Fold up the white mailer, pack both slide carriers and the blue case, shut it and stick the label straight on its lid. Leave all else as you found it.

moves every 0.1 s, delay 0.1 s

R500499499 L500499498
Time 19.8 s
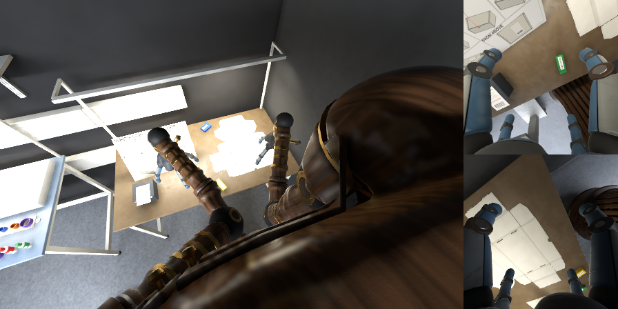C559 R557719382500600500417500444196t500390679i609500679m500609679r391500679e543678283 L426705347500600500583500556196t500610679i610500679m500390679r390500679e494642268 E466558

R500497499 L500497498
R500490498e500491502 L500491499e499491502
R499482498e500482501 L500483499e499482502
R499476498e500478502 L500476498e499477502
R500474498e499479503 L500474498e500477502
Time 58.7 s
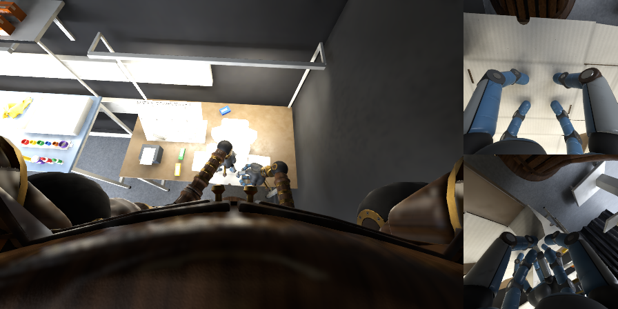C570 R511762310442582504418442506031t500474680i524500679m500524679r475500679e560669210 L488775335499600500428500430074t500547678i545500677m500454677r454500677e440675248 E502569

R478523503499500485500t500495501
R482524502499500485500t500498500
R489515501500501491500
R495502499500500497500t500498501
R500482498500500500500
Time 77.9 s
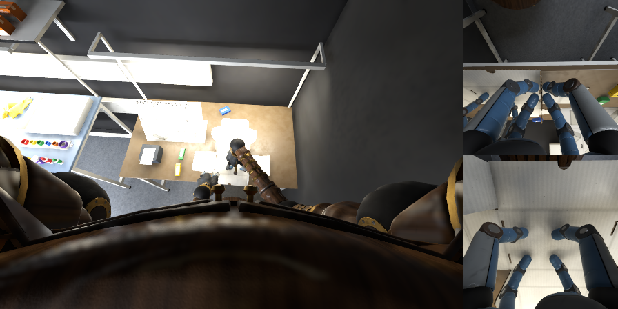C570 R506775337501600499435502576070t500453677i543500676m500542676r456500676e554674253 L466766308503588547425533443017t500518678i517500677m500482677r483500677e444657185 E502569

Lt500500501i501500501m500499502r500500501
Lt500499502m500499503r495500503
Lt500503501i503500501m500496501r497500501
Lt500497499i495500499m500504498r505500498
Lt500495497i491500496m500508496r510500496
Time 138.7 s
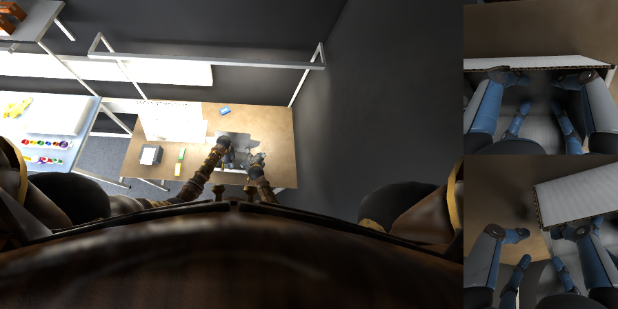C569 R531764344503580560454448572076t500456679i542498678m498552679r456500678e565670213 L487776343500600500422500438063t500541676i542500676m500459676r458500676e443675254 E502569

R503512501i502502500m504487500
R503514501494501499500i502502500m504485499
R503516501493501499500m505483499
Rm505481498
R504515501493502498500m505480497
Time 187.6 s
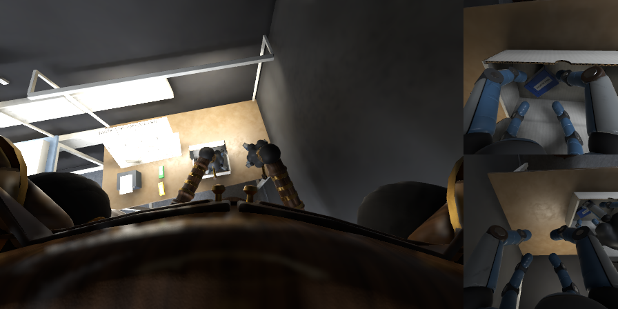C570 R529717332493593537418473551060t500460679i540500679m500539679r461500679e578669213 L472765333507598520445520419087t500555679i552500679m500448679r449500679e431673224 E502569

L490468467507499502500e478488458
L478480465505499502500t500498500e478485458
L465492468501499501500t500498500i496500500m500504499r504500499
L456500472499499501500t500499500i499500500m500501500r500501500
L451504476498499501500r499500500
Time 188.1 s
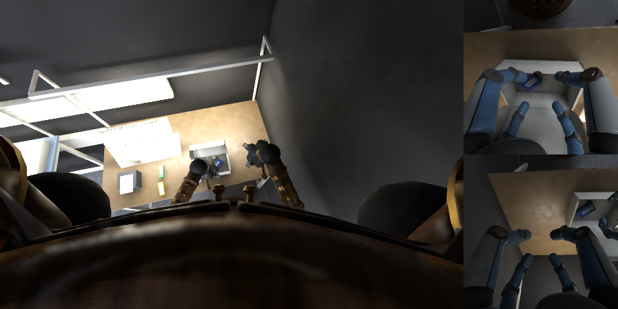C570 R529718332493593537418473551060t500460679i540500679m500539679r461500679e578669214 L458756317504597525445523420081t500551679i550500678m500450679r450500678e421665204 E502569

L450504480497498501500r499500500
L449504485497498502500
L448504491497499502500
L447504498497499502500
L447504503498498502500m500501500
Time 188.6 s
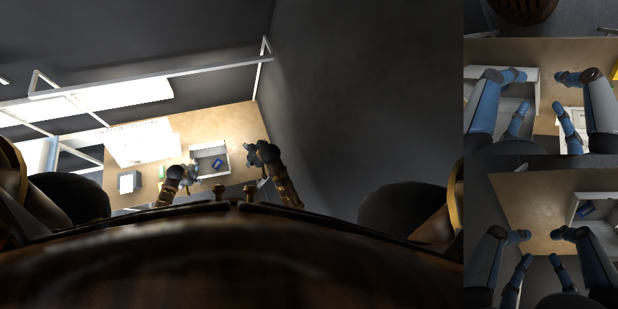C570 R529717332493592537418473551060t500460679i540500679m500539679r461500679e578669214 L430758310501598520447518417082t500551679i550500679m500450679r449500679e417661197 E502569

L448505507498498501500t500497499i495500499m500506498r504500499
L448506510497498501500t500499500i499500500m500501500r501500500e494505514
L449506512497498502500t500497499i496500499m500504499r504500499
L449507513t500501501i501500501m500499501r499500501
L450508514498499502500t500498499i496500499m500504499r504500499
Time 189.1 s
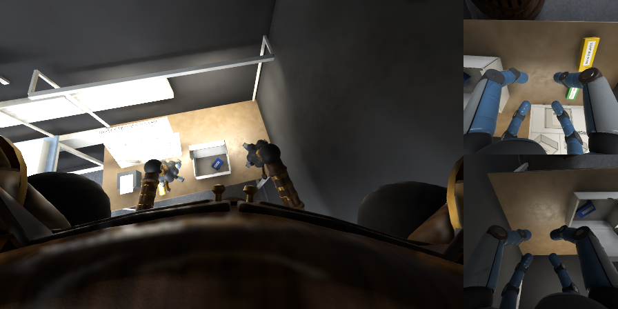C570 R529718332493593537418473551060t500460679i540500679m500539679r461500679e578669213 L401762315500599516449514415076t500549678i548500678m500453678r452500678e415664205 E502569

L450508515498498502500t500500501i501500501m500498501r499500501
L450507516498498502500
L453507515498499503500
L472504508499499502500
L491501502i501500500m500499500
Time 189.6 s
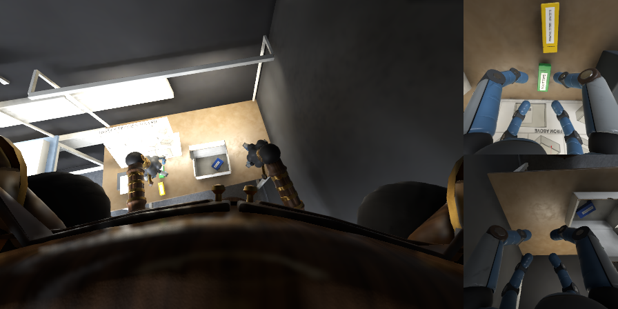C570 R529718332493593537418473551060t500460679i540500679m500539679r461500679e579669213 L377766322498599512451510414078t500549679i548500679m500452679r451500679e417670220 E502569

hold
hold
hold
hold
L502499501
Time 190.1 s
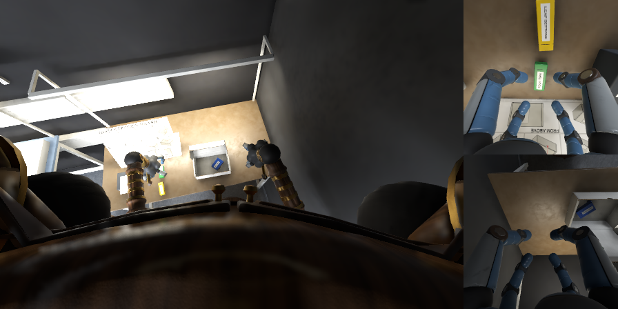C570 R529718332493593537418473551060t500460679i540500679m500539679r461500679e578669213 L377766322497599512451509413078t500549679i549500679m500451679r451500679e417670220 E502569

L502500501
hold
L501499499
hold
hold
L501516498500504501500
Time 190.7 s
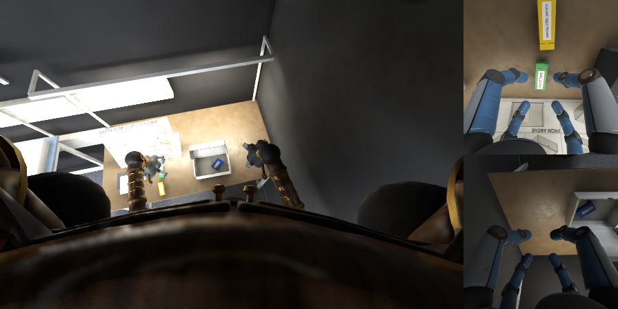C570 R529718332493593537418473551060t500460679i540500679m500539679r461500679e578669213 L377766323497599512451509413078t500549679i549500679m500451679r451500679e417670221 E502569

L501531496499508501500
L501531497500506500500
L501522498
L501512498
L501503499500500501500
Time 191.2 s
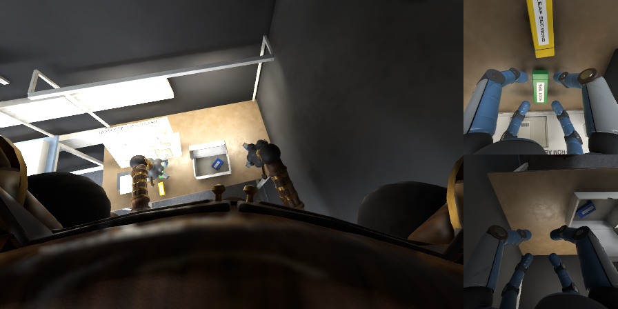C570 R529718332493593537418473551060t500460679i540500679m500539679r461500679e578669213 L378779322498599512444509418078t500549679i549500679m500451679r451500679e418671224 E502569

Lt500497500i497500500m500504500r503500500
Lt500492500i492500500m500509500r509500500
Lt500488500i488500500m500513500r512500500
Lt500488500i488500500m500513500r512500500
Lt500488500i488500500m500513500r513500500
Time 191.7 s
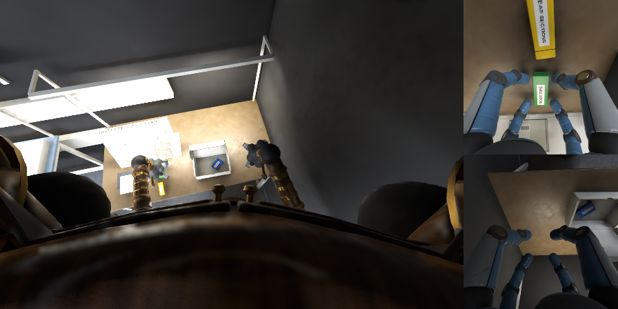C570 R529718332493593537418473551060t500460679i540500679m500539679r461500679e578669213 L377779322497599512444508418058t500539679i540500679m500461679r461500679e418671225 E502569

Lt500495500i489500500m500506500r506500500
Lt500499499i498501499m500503498r502500499
Lt500496497i494501496m500508495r507499496
Lt500491496i489501494m500513494r513499494
Lt500489495i486501493m499515493r515499493
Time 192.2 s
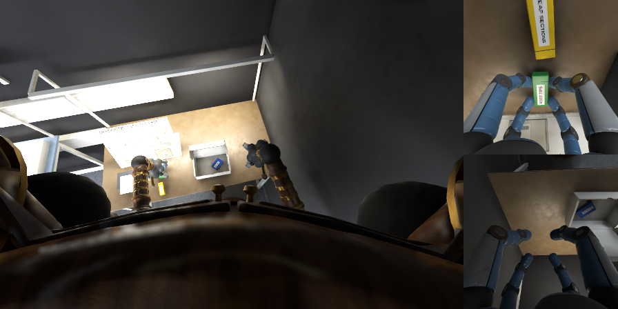C570 R529718332493593537418473551060t500460679i540500679m500539679r461500679e578669213 L377780322497599512444508418046t500533679i534499678m501467678r467501679e418671225 E502569

L501495499i487501494m498514494
L503478498i489504496m496513495r510496496
L507462496i490506496r509494496e490494479
L520464491501500501500
L534475486
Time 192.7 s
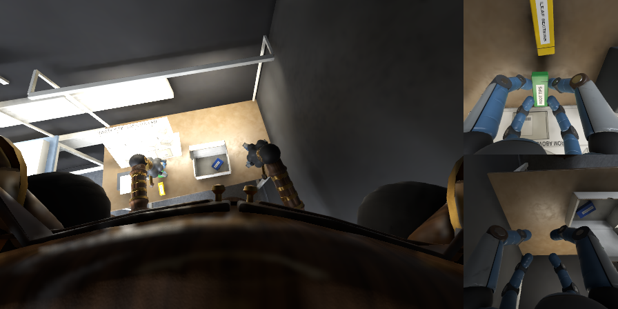C570 R529717332493593537418473551060t500460679i540500679m500539679r461500679e578669213 L380769321496599512444508417043t500531678i531497677m502469678r470503677e415668216 E502569

L543483484501500501500i490507496m495513494r509494496
L546487484501500501500
L548489485501500501500i490508496r509493496
L548490487501500501500
L548490490501501501500i490509496m494513494r509492496
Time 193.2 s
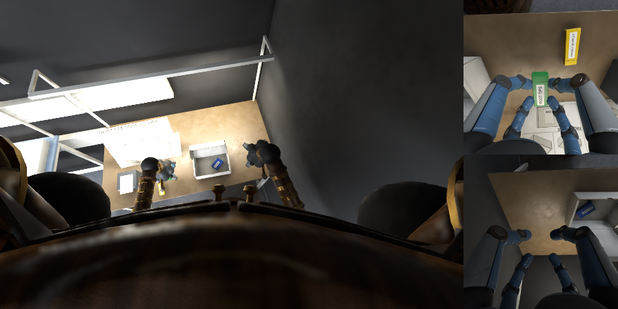C570 R529717332493593537418473551060t500460679i540500679m500539679r461500679e578669213 L403761314493599515444508417043t500531678i531497677m502469678r470503677e415663202 E502569

L548491492501501502500
L549491497501500502500
L549492501501500501500i490510495m493513494r509491496
L549493504501500501500
L548494507502500502500
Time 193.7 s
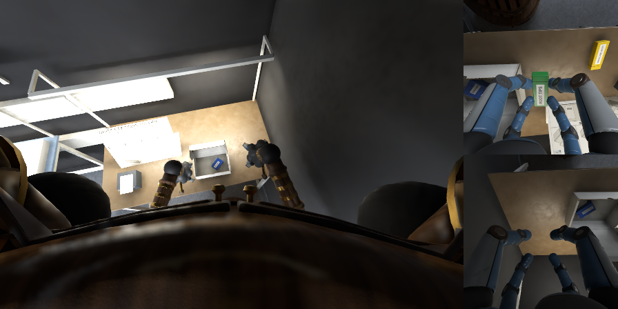C570 R529717332493593537418473551060t500460679i540500679m500539679r461500679e578669214 L429756313489598517443508418043t500532678i531498677m502469678r470502677e418664202 E502569

L548494509502500503500
L547496511502500503500
L546499515502500503500m492513494r509490496
L542501517503500504500
L525501511
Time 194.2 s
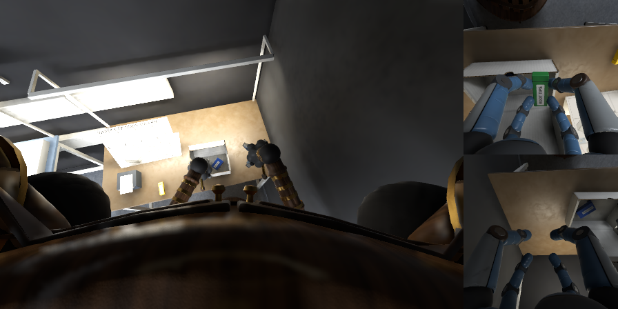C570 R529717332493593537418473551060t500460679i540500679m500539679r461500679e578669213 L454754320483596521443508418043t500532678i531498677m502469678r470502677e424669213 E502569

L508500504
Lt501491496i490510496m491513494
hold
hold
hold
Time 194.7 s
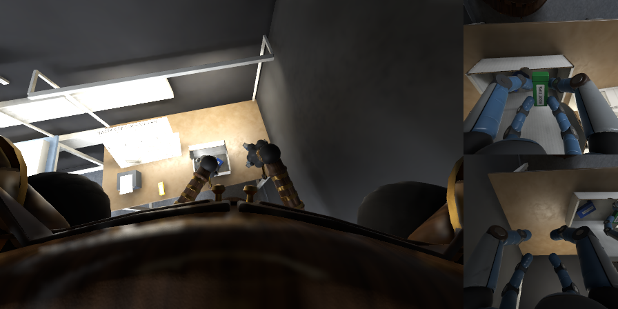C570 R529717332493593537418473551060t500460679i540500679m500539679r461500679e578669213 L458755322481596522443508418043t500532678i531498677m502469678r470502677e425670215 E502569

L500500499
hold
L499500499
hold
hold
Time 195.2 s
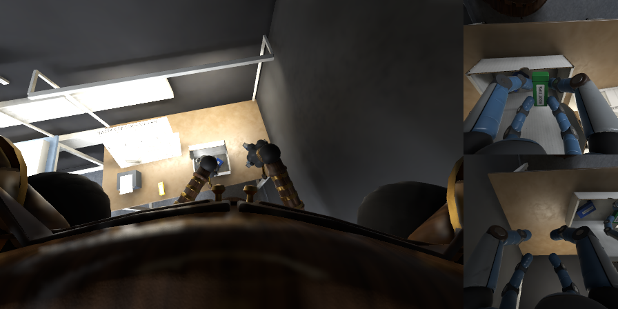C570 R529717332493593537418473551060t500460679i540500679m500539679r461500679e578669213 L458755322481596522443508418043t500532678i531498677m502469678r470502677e425670215 E502569

hold
L497511512497500500500
L494524524494500499500
L494531524493499498500
L494532517493499499500t501490496m490513494
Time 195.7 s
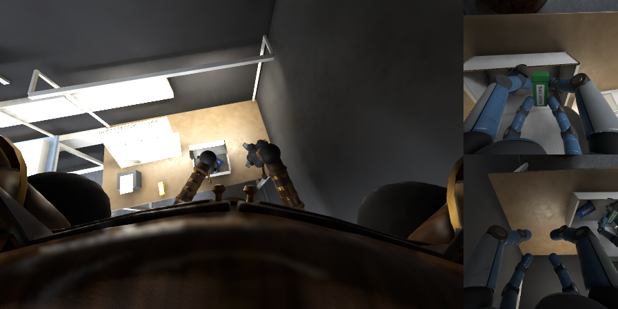C570 R529717332493593537418473551060t500460679i540500679m500539679r461500679e578669213 L456764329483597515444503418043t500532678i531498677m502469678r470502677e430672225 E502569

L494532510495500499500
L495529504497501499500
L496521500498500499500
L498512499t501492497i492507497m493510496r507493497
L499505499t500497499i497503499m497504499r502497499
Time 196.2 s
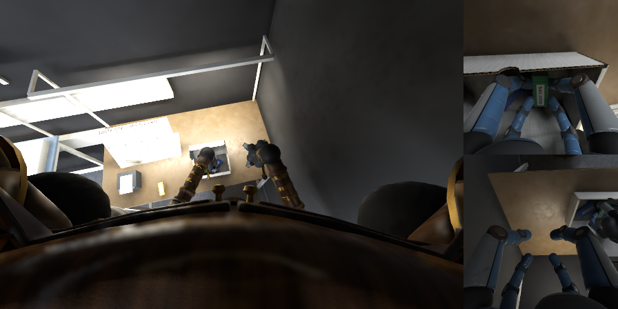C570 R529717332493593537418473551060t500460679i540500679m500539679r461500679e578669213 L454778332484598509444498417043t500532678i531498677m502469678r470502677e433674233 E502569

L500501499t500501500i501500500m500499500r499500500
Lt500501500m500499500r499500500
Lt500502500i502501500m500498500r498499500
Lt500502500i502501500m499498500r497499500
Lt500506500i506502500m499493500r493498500
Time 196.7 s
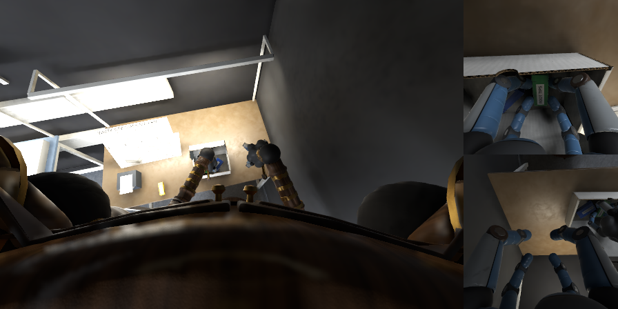C570 R529717332493593537418473551060t500460679i540500679m500539679r461500679e578669213 L454778332484598509444498417049t500534679i534497678m503466679r467503678e433674233 E502569

Lt500509500i510503501m498491500r490498501
Lt500507500i508502501r492498501
Li504501501
L500497499i502501501
L502483497502500501500i502501501
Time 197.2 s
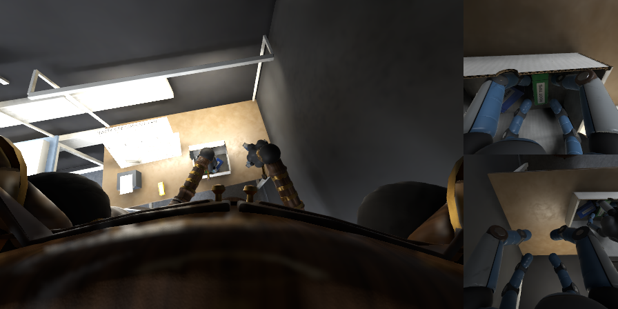C570 R529717332493593537418473551060t500460679i540500679m500539679r461500679e578669213 L454778332484598509444498417066t500543679i542499679m501458679r458501678e433674233 E502569

L505468494504500501500
L506459487506500501500
L505458479507500501500m499500500e482492469
L498466469507500501500e477489462
L488477462506499501500t500501500i501500500m500499500r498500500
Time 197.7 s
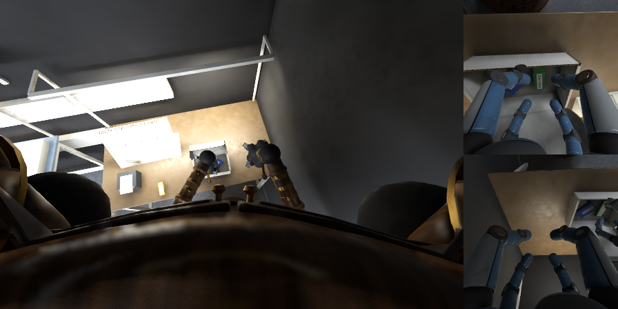C570 R529718332493593537418473551060t500460679i540500679m500539679r461500679e578669213 L456758324482596519444506418066t500543679i543500679m500457679r458500679e425670217 E502569

L475490462503499499500m500499500
L465500465500498498500t500501500i502500500m500498500
L460505467498498498500t500501500
L458505469498498498500t500502500i502500500m500498500r498500500
L455505474498498497500
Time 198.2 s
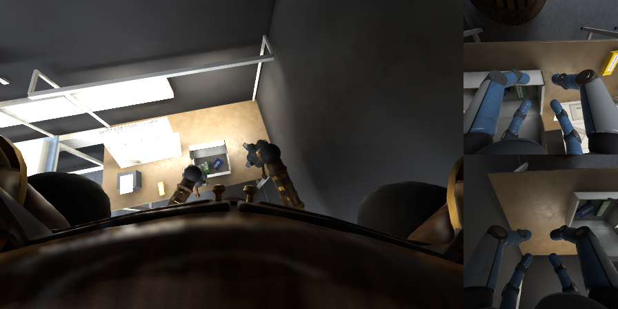C570 R529717332493593537418473551060t500460679i540500679m500539679r461500679e578669213 L438757305485597519446508416070t500545679i545500679m500455679r456500679e416661197 E502569

L453505480498497496500t500502500i502500500m500498500r498500500
L451506490498497496500e487490490
L450507498498497496500t500502500i502500500m500498500r498500500e488495499
L449507498498497497500e489497500
L449507495498497497500i502500500m500498500r498500500
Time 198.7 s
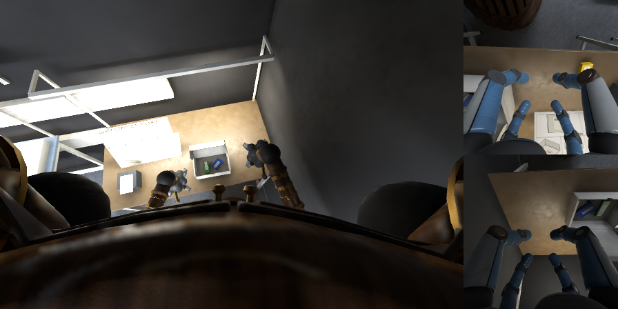C570 R529717332493593537418473551060t500460679i540500679m500539679r461500679e578669214 L411761299491598515452509413075t500547679i547500679m500453679r453500679e410656191 E502569

L450507491498498497500t500501500
L450508489499498498500t500501500
L450508489499498499500
L454506490499498499500
L472503494
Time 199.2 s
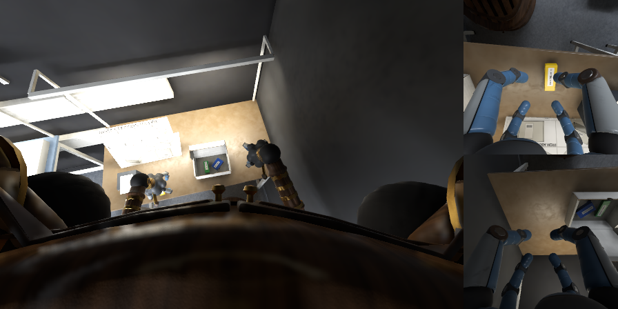C570 R529717332493592537418473551060t500460679i540500679m500539679r461500679e578669214 L385765294496599512455508411077t500548679i548500679m500452679r452500679e404654192 E502569

L491501497500500500500
hold
hold
hold
hold
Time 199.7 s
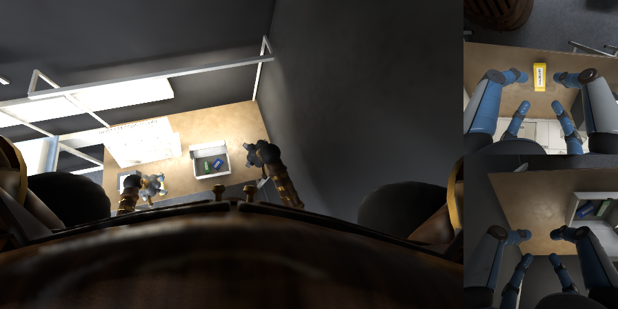C570 R529717332493593537418473551060t500460679i540500679m500539679r461500679e578669214 L382766293496599512455509411077t500548679i548500679m500452679r452500679e403654191 E502569

L502499500
hold
hold
hold
L502517499
L502533500
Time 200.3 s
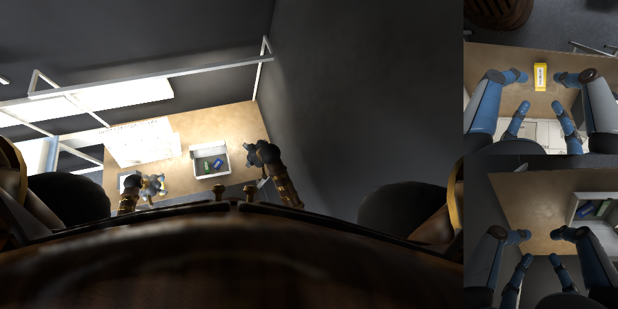C570 R529717332493593537418473551060t500460679i540500679m500539679r461500679e578669214 L382766293496599512456509411077t500548679i548500679m500452679r452500679e403655192 E502569

L501532500
L500522500
L500511499
L501503499
hold
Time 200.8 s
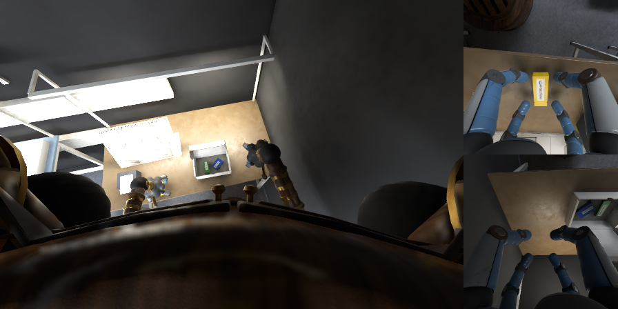C570 R529717332493593537418473551060t500460679i540500679m500539679r461500679e578669213 L383779293496599512455509411077t500548679i548500679m500452679r452500679e405658197 E502569

L501500499t500494500i494500500m500506500r505500500
Lt500489500i489500500m500511500r511500500
Lt500488500i488500500m500512500r512500500
Lt500488500i488500500m500513500r512500500
Lt500489500i489500500m500512500r512500500
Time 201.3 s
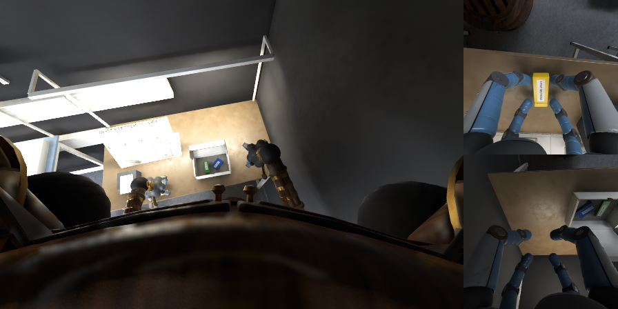C570 R529717332493593537418473551060t500460679i540500679m500539679r461500679e578669214 L383779293496599511455508411055t500537679i538500679m500462679r462500679e405658197 E502569

Lt500497499i494500498m500506498r505500498
Lt500495496i490501494m500509494r509499495
Lt500492494i486502492m499513492r512499493
L502488500i488502494m499511494
L505467501i491504496m497509496r510497495
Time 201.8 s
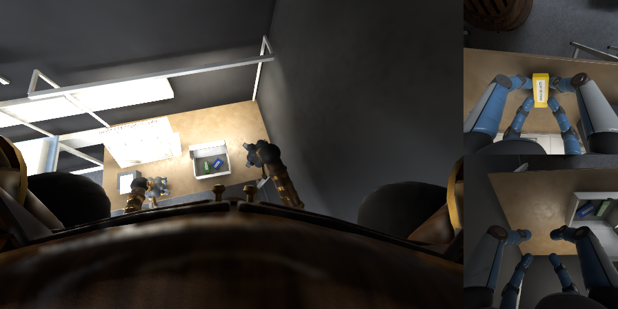C570 R529717332493593537418473551060t500460679i540500679m500539679r461500679e578669213 L383779293496599511455508411043t500532677i531497677m502470677r469502677e405657196 E502569

L517460505501501501500t500493497i491506496m496508497r508496496
L534470511501502503500m495508497r508495497
L546481515502503503500i491507496r507495497e507502499
L551486516502503503500e508504503
L551488515502502503500i491508497m495508497
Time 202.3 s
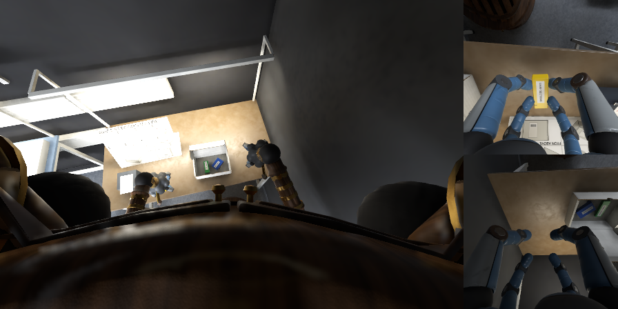C570 R529717332493592537418473551060t500460679i540500679m500539679r461500679e578669214 L398764299492599514452509413043t500532677i531497677m502470677r470502676e407656193 E502569

L551488515502502503500
L550487514501502503500i491509496r507494497
L550486514501502502500
L550487514502502502500
L550489515502502502500t500492497i491510496m493508497
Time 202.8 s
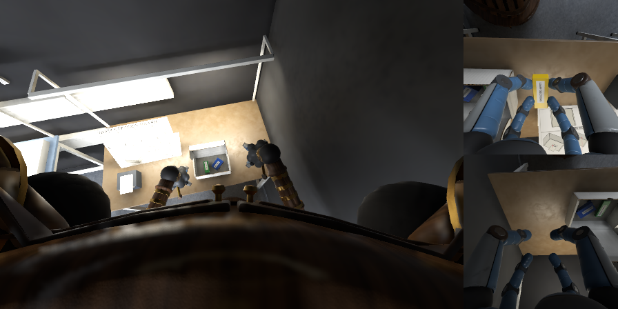C570 R529717332493593537418473551060t500460679i540500679m500539679r461500679e578669213 L425757307487598517449508415043t500532677i531498677m502470677r469502676e414661198 E502569

L550492517502502503500
L549496519501502503500
L549499520501502503500r508493497
L549501521502503503500
L537501517m492508497r508492497
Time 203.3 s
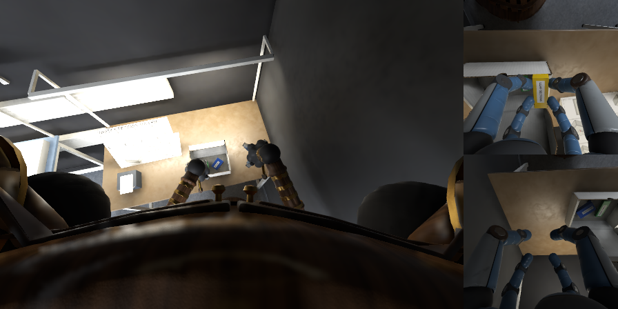C570 R529717332493593537418473551060t500460679i540500679m500539679r461500679e578669213 L451754318482596521445508417043t500532678i531498677m502470677r469502677e422668212 E502569

L517500507
L503500500
Lm491508496
hold
hold
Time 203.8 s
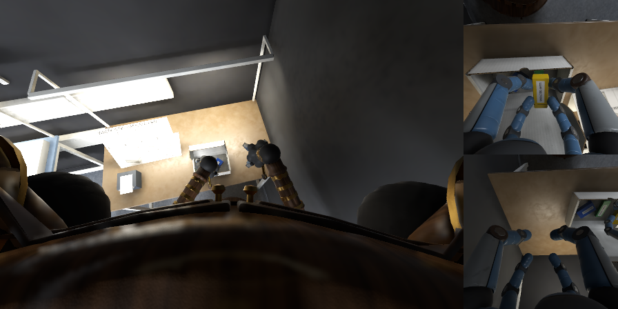C570 R529717332493593537418473551060t500460679i540500679m500539679r461500679e578669213 L458755321481596522444508418043t500532678i531498677m502470677r469502677e423669215 E502569

hold
Lm490508496r508491496
L499500499
hold
hold
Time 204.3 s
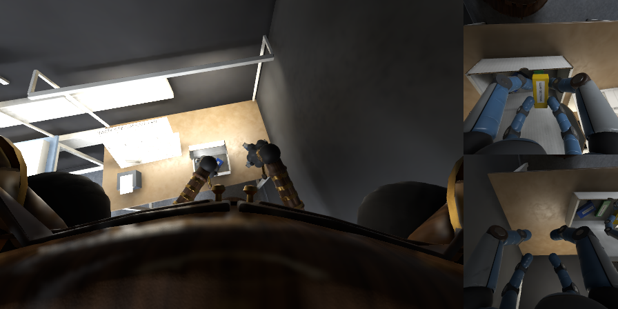C570 R529718332493593537418473551060t500460679i540500679m500539679r461500679e578669213 L458755321482596522444508418043t500532678i531498677m502469677r469502677e423669215 E502569

hold
L497513514497500500500
L493528528493500499500
L492535529491500498500
L493534519492500498500
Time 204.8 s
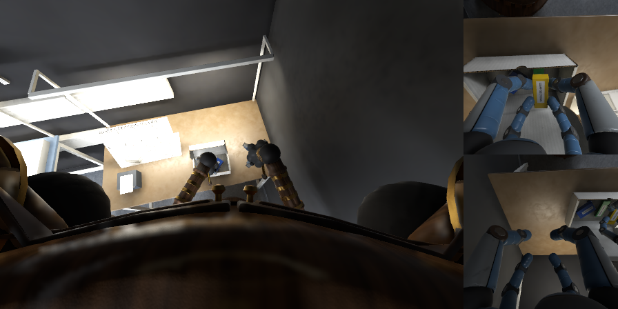C570 R529717332493592537418473551060t500460679i540500679m500539679r461500679e578669214 L456763329482597516444503417043t500532678i531498677m502469677r469502677e429673227 E502569

L495526509495500499500
L497516501t501494497i493507497m496506497r506493497
L498506498t500498499i498503499m498502499r502497499
Lt500501500i501500500m500499500r499500500
Lt500501500i501500500m499499500r498500500
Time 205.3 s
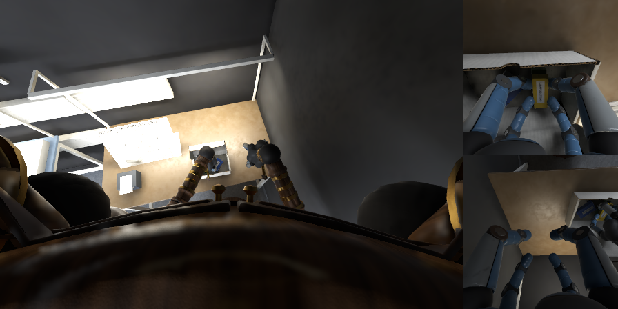C570 R529717332493593537418473551060t500460679i540500679m500539679r461500679e578669213 L454774332484598509444498417044t500532678i532497677m503469677r469502677e432674232 E502569

Lt500502500i502501500m499498500r498499500
L500500500t500503500i502501500m499497500r497499500
Lt500506500i506502500m498493500r493499500
Lt500507501i508502501m498492501r491498501
Li507502501m498493501r493498502
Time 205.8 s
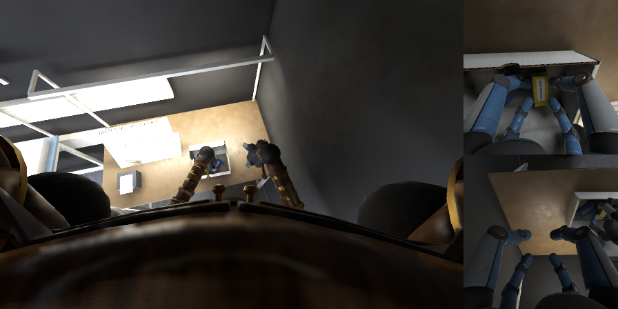C570 R529718332493593537418473551060t500460679i540500679m500539679r461500679e578669213 L454774332484598509444498417055t500538678i536498677m501464677r463502677e432674232 E502569

Lt500503501m499496501
R496499500t500499500i501500500m500502500r498500500 L500497498i502501501
R480498506497500500500 L503483496502500501500t500501500
R462497511493500499500t500498500i502500500m500503500r497500500 L506468492505500501500i501501500m500499501
R454494515492500498500t500498500i502500500 L507463481507500501500e481493470
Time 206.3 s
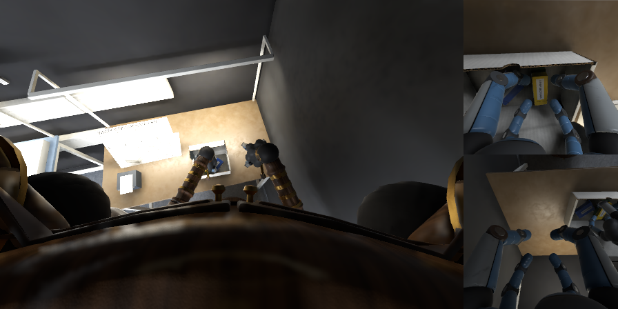C570 R523717334493594534418475552062t500459679i541500679m500541679r459500679e573672222 L454768331483598512444500417064t500542679i542500679m500458678r458500679e429673228 E502569

R453492515492500498500t500498500i503500500m500502500r498500500 L504466468508500500500
R454489515492500499500t500498500i502500500 L492478460506500496500
R455486516493500499500t500498500i502500500m500502500r498500500 L479492457503501492500
R457484517493499499500 L469502459500501488500
R458484518493499499500t500498500i502500500m500502500r498500500 L463506465498502485500
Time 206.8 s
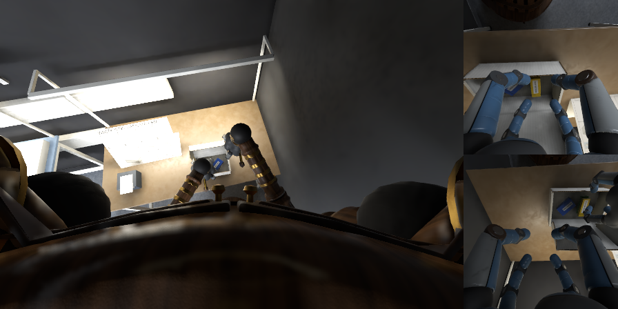C570 R498712342496598521417485554068t500456679i544500679m500544679r456500679e556675249 L451757313491597521444512418066t500542679i542500679m500457679r458500679e417664203 E502569

R457486518493500499500i502500500m500502500 L456505478497502484500e474481473
R456489517493500499500t500497500i503500500m500503500r497500500 L451502492497502483500e475487488
R455495514492500499500t500498500 L452498508497502482500e480496504
R455503511491500499500t500498500i502500500m500502500r497500500 L456497519497501483500e487505519
R456511507491500500500t500498500i502500500m500502500 L470498527497501483500
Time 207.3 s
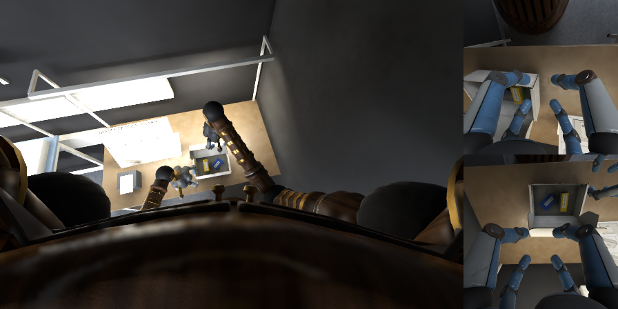C570 R474708350500600507417496556075t500453679i547500679m500547679r453500679e538669273 L428758308522596516447525419066t500542679i543500679m500457679r458500679e406659199 E502569

R461514504492500500500 L485501530497502483500
R477510501495499500500 L499505531497502483500
L509509529498501485500
L514516518499500491500
L513521507500500497500
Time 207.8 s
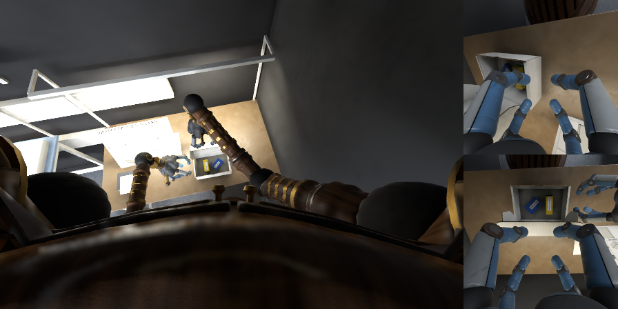C570 R461712351502600496417503555078t500451679i548500679m500549679r452500679e531664279 L426761323551585510454537419066t500542679i543500679m500457679r458500679e412668220 E502569

L507518500
L502512499
L500507498
Lm498500500
L502506498i499502501m497501500
